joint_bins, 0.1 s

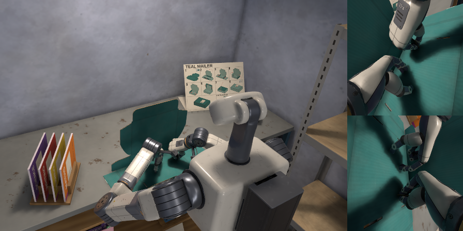R joints 28 33 -39 112 30 -70 -13, 550 -132 863, 32 -23 -92, 60 80 1, 0, tips 14 30 123, 21 42 123, 5 44 122, -10 43 56, -22 42 51. L joints 43 19 -56 99 36 -72 19, 536 -20 857, 0 0 -100, -75 66 0, 47, tips 15 -15 124, 24 -77 125, 6 -77 125, -10 -41 64, -22 -39 58. Torso joints 701. Base. Camera -474 625 1923, 69 -49 -54, -53 -84 8

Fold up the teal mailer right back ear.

127 128 128 128 128 129 128 0 129 137 122 127 125 126 127 124 126 128 128 128 128 128 128 132 126 129 129 130 123 129 135 128 131 129 128 126 128 128 125 128 128 128 128 128 128 128 128 128 128 128
